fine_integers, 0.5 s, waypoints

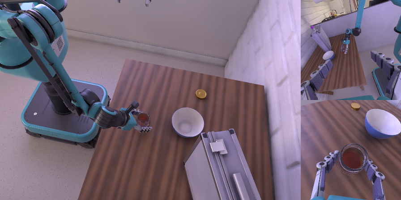R 638 -286 39, 52 43 -74, 63 -78 0, 76. L 489 102 362, 3 -90 -43, -100 -1 -5, 116. Camera 697 -763 1005, -5 52 -85, 98 19 7
63848,-28606,3926,-25614,-9080,-9940,7571,48919,10189,36203,15220,-15586,10183,11600

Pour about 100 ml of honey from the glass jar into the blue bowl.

63820,-28614,3987,-25624,-9130,-9965,5780,48927,10176,36204,15214,-15590,10194,11600
